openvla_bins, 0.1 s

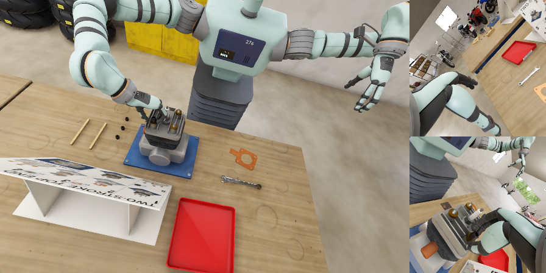R -157 -53 553, -12 56 82, 99 0 14, 22, tips 13 22 105, 20 56 105, 6 56 105. L 434 -118 535, -20 57 79, 14 -79 60, 81, tips 13 10 103, 18 -89 104, 3 -90 105. Base. Camera 665, 20 -57 -79

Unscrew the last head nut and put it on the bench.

128 128 128 121 148 165 69 128 128 128 128 128 128 128 128 128 128 128 128 128 128 128 255 128 128 128 128 128 128 128 128 128 128 128 128
